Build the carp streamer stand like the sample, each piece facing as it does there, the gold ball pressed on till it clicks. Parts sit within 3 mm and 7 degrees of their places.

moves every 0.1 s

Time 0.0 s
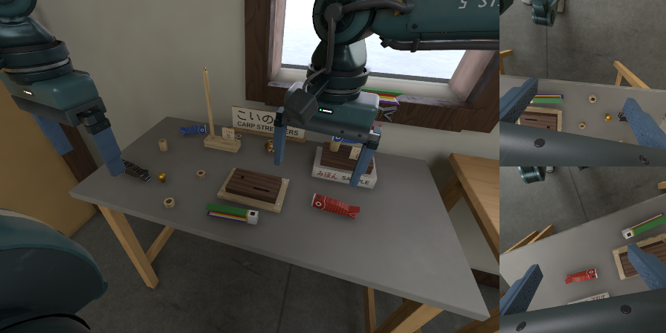C538 R527561322500600500409500542110e581499270 L440556321500600500410500543110e384508272

hold
L500500501
L500500503502500500500
L500501507504500499500
L499501512506499499500
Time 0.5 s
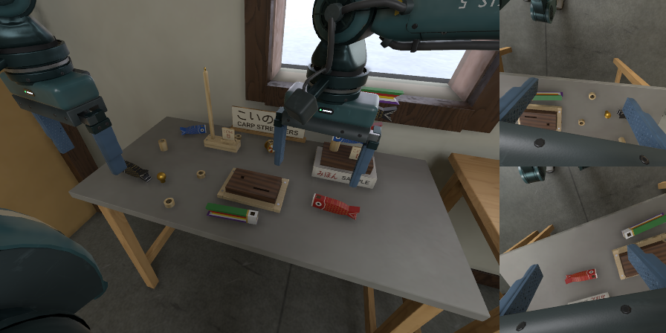C538 R527561322500600500409500542110e581499270 L440556322501600503410500543110e384508271

L498501517508499499500
L498500522511499498500
L498499526514499498500
L497497530516500498500
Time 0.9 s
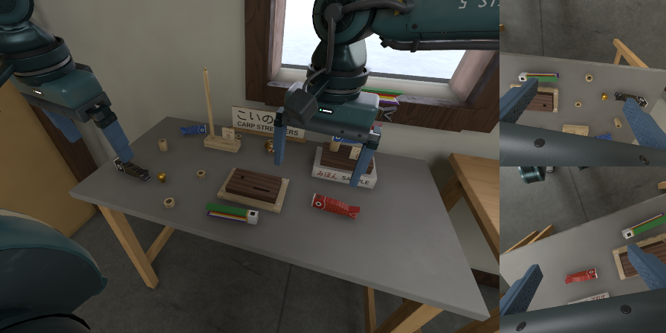C538 R527561322500600500409500542110e581499270 L440556332503598519409495541110e383510271

L496495534518500498500
L496492537520500498500
L495488539522502498500
L495483541525503499500
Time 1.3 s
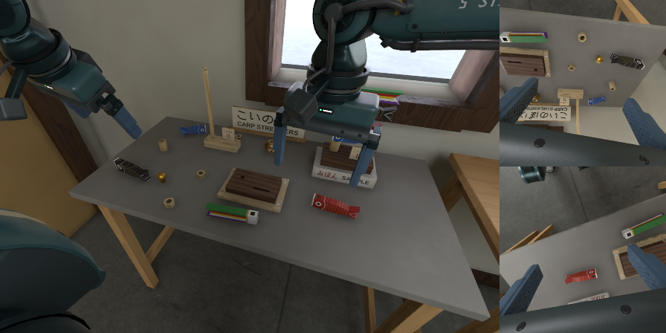C538 R527561322500600500409500542110e581499270 L438553348506588547409485540110e381513269

L495479541526504500500
L496475539527506501500
L497470536529507501500
L499466532530509503500e496511494
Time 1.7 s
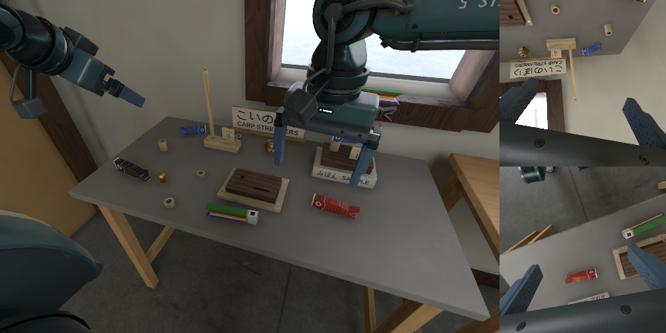C538 R527561322500600500409500542110e581499270 L436542365511562577413469538110e380516267

L502464527530511505500e495515496
L506463522530513506500
L510463515530514508500
L516467509530517511500
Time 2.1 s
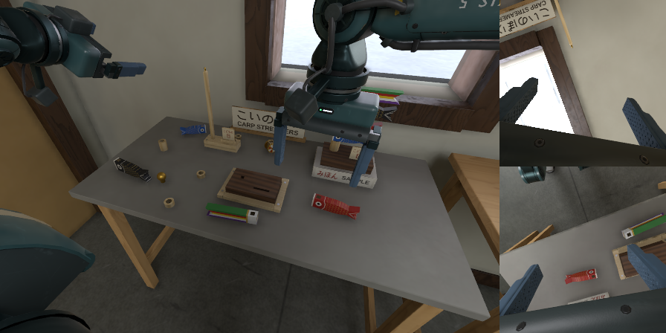C538 R527561322500600500409500542110e581499270 L439526375524524594424444534110e378522265

L526478508529521517500
L535494510528524524500e499521521
L544506509530526529500
L551505500533527529500
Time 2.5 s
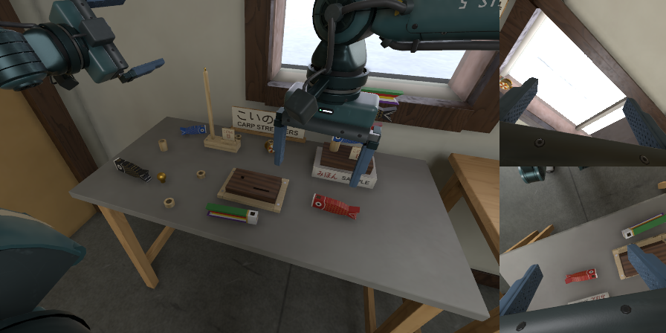C538 R527562322500600500409500542110e581499270 L453522379555497584461411523110e378531273

L553498486534528526500
L550496474533528524500
L546503469532527524500e507510523
L541514467531526525500e508511523
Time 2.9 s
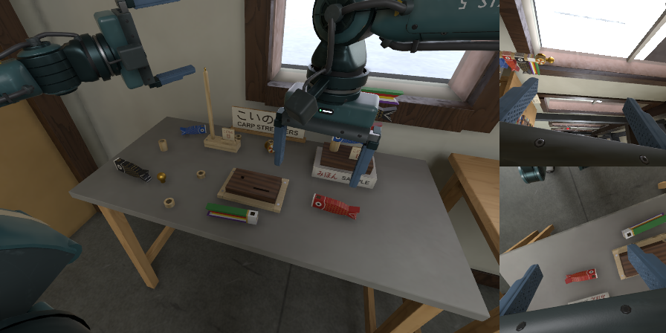C538 R527562322500600500409500542110e581499270 L476523369587491549500402481110e380536285

L535524468529526526500e509509522
L527533471527525527500
L519540475525523528500
L511545480523522528500
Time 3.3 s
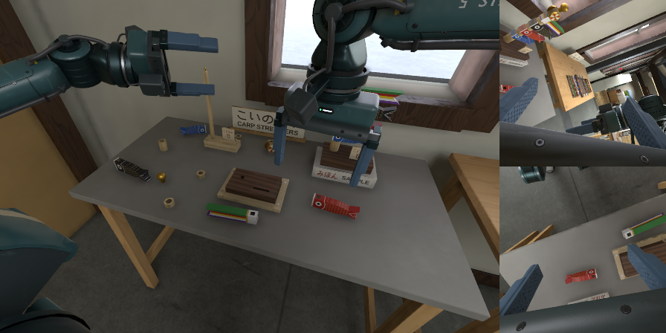C538 R527561322500600500409500542110e581499270 L488536356598516513521424438110e384539294

L504546486521521528500
L497546491519520529500e512504520
Re500498499 L490544497517518528500e512500517
L485541502515516527500
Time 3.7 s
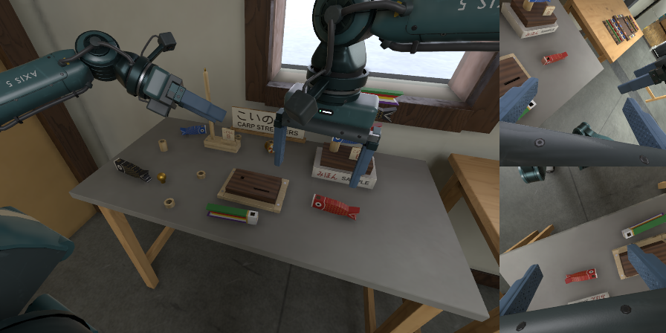C538 R527562322500600500409500542110e581499270 L487557352583555495523457413110e389541302

L481535505513514526500
L479530508511512525500
L478525510510510524500
L478520511509508522500
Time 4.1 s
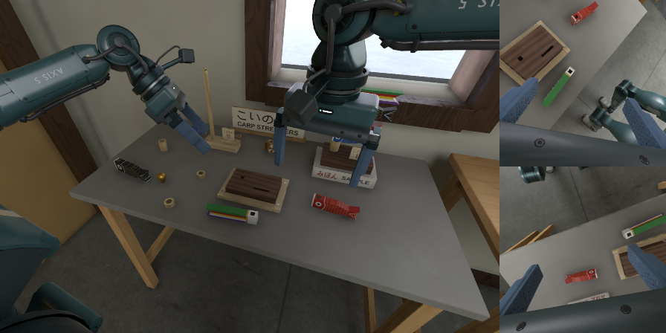C538 R527562322500600500409500542110e581499270 L477570355555583494517481403110e394542308

L478515511507507520500
L480511510506506518500
L482508509505504516500
L485505508504503513500
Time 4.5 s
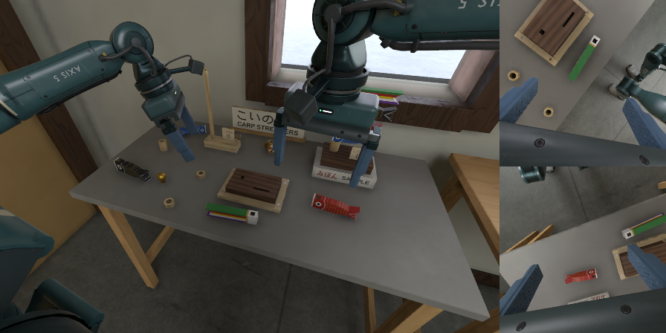C538 R527562322500600500409500542110e581499270 L468575360530595498511495401110e397541312

L487503507503502510500
L490502505502502508500
L493501503502501505500
L497500502501500503500
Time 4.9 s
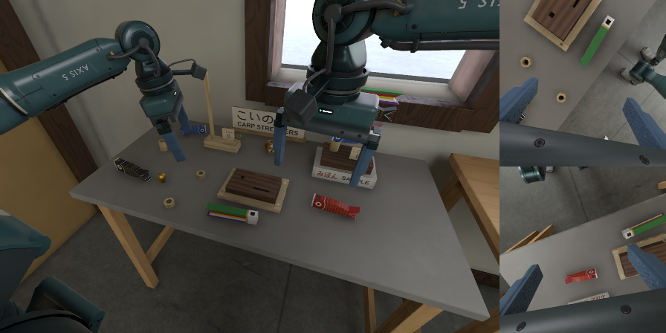C538 R527562322500600500409500542110e581499270 L464576362518598502509500400110e399541313

hold
hold
hold
R500497500 L500497500
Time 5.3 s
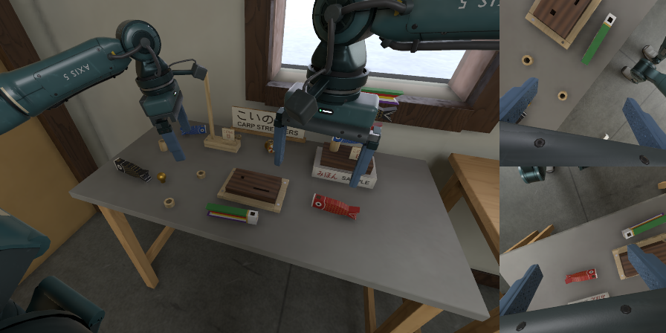C538 R527562322500600500409500542110e581499270 L463576363517599501509500400110e399541314

R500489500e501492500 L500489500e500489500
R500481500e501483500 L500481500e500481500
R500478500e500479500 L500478499e500478500
R500479500e500480500 L500479499e500480500
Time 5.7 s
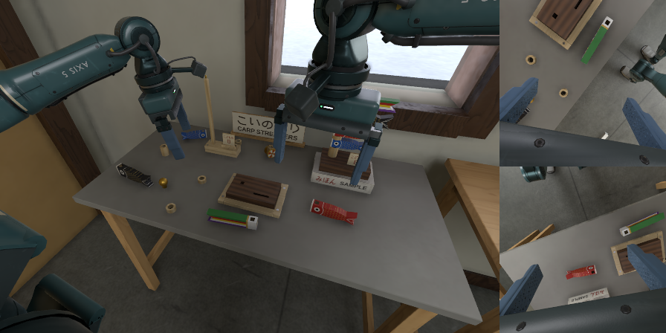C538 R527560322500600500409500542110e581500270 L463575362517599502509500400110e399541314

R500483500e500481501 L500483500e499481500
R500491500e501487501 L501491500e499487499
hold
hold
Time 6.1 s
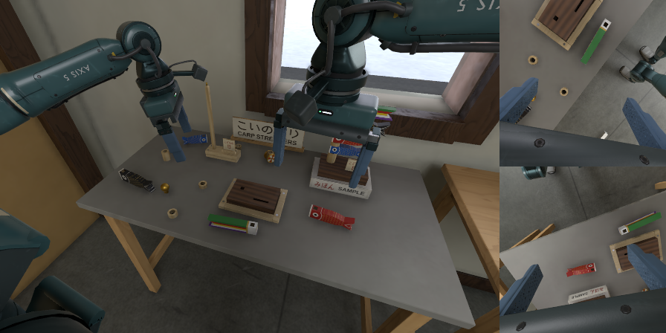C538 R527562322500600500409500542110e581500270 L464576362517598502509500400110e399541314

hold
hold
hold
B501502499
B504506497
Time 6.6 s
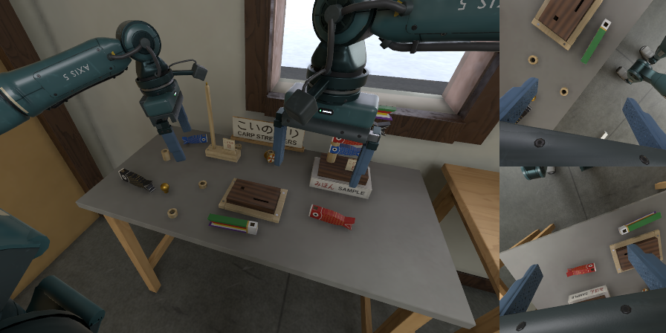C538 R527562322500600500409500542110e581500270 L464576362517599502509500400110e399541314

B508510494
B512515491
B515520488
B518525486
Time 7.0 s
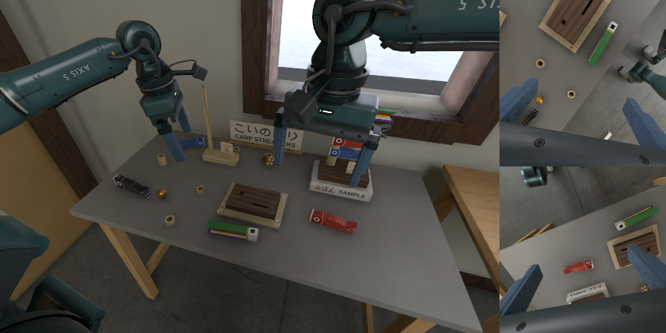C538 R527562322500600500409499542110e581500270 L464576362517599502509500400110e399541314

B520528484
L499501501 B523531482
B525533481
B526534480
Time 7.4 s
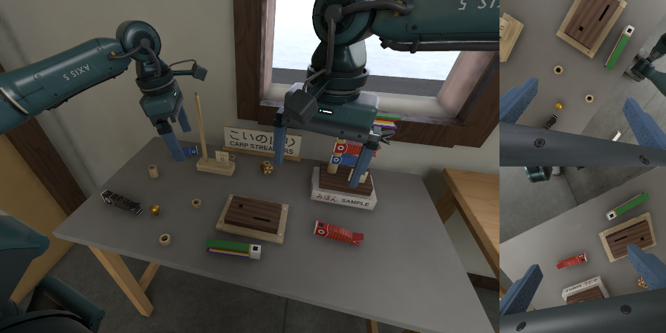C538 R527562322500600500409500542110e581500270 L463576363517599502509500400110e399541314

B526535479
B526535479
B526535480
B526534480
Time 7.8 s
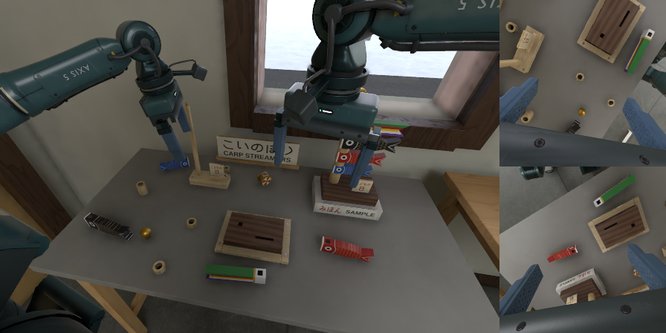C538 R527562322500600500409500542110e582500270 L463576363517599501509500400110e399541314

B525533481
B522530482
B520527484
B517523487
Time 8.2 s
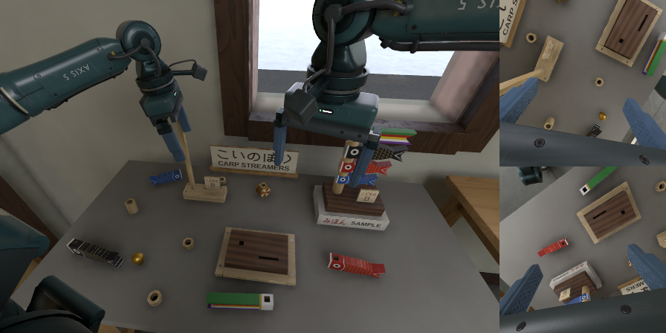C539 R527562322500600500409500542110e582500270 L464576362517599501509500400110e399541313

B514519489
B511515491
B507510494
B503505498
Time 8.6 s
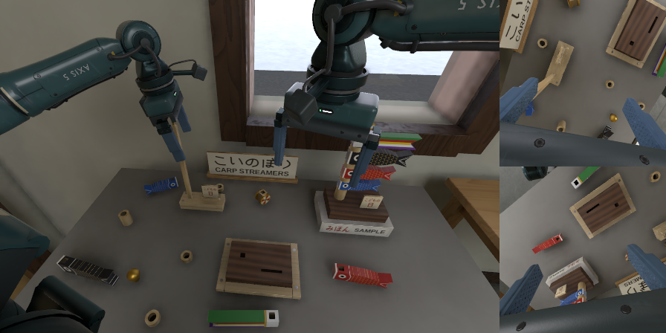C539 R527562322500600500409500542110e582500270 L464576362517599501509500400110e399541313

hold
hold
hold
hold
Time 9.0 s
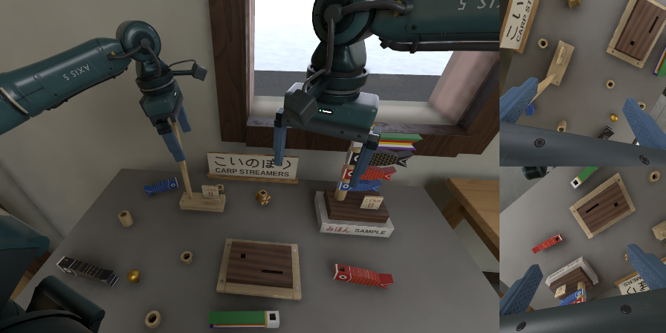C538 R527562322500600500409500542110e581500270 L463576362517599501509500400110e399541314

R501501500500501500460 L500501500500500500460
R505507499498504501460 L502506497500501501460
R511516498495508503460 L505515494500501501460
R519529496492515505460 L509529491500502503460
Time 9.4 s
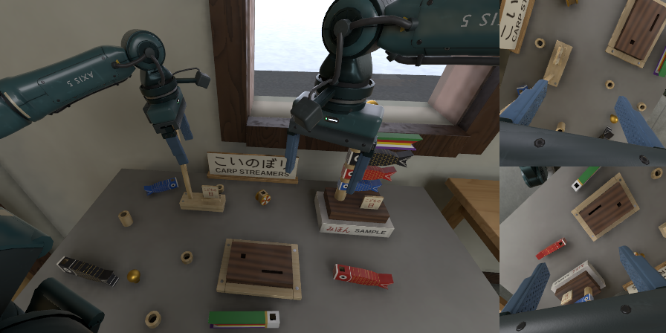C538 R530567322496600495414499550086e584502270 L465581361516599501508500400083e399541313

R527540494490521507460 L512540490500504504460
R532547493488525510467 L513548497500505505460
R533549494488526512500e535531493 L512552507500506505460
R533550495490526513500 L507550521500506505500
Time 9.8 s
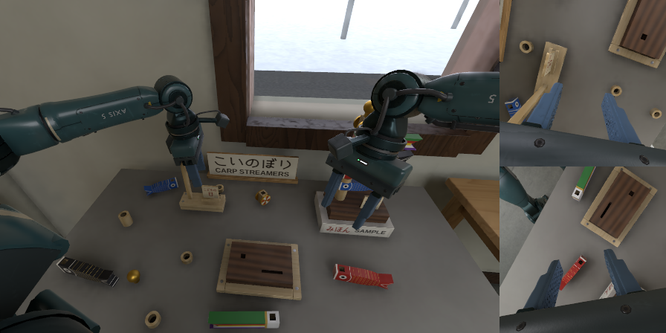C538 R544587319477596483439499579050e597514269 L470603361508600500499500400047e403547317

R532549495491527514500 L503545533500505505500
R532549496492527514500 L501539537500505505500
R533549497494527515500 L500533536501504505500
R533548498496526516500 L499523528501503503500
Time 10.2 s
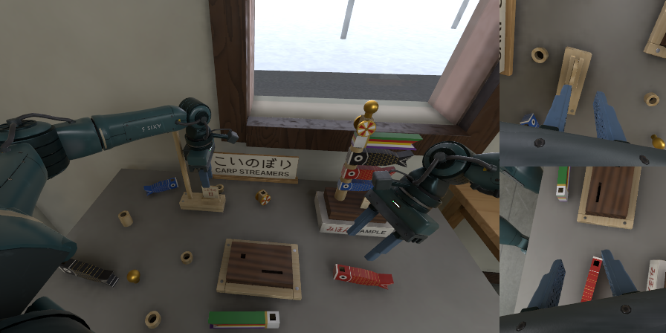C539 R559609317449585488476500597048e613532261 L470619376501600499492499400030e415553324

R532547499498526516500e525541471 L499513517501502501500
R531545500499525515500e519539472 L499506508
R530542500500523514500e514538473
R523531500501518510500
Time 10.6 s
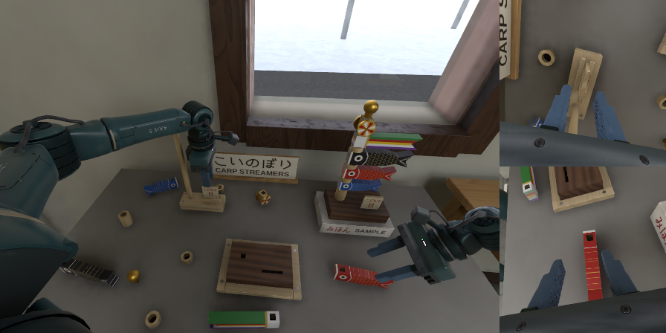C538 R572629317430571509513501599048e622550249 L470622379501600500491500400030e418555326

R514519500501511506500
R506508501501505503500
hold
hold
R500500500
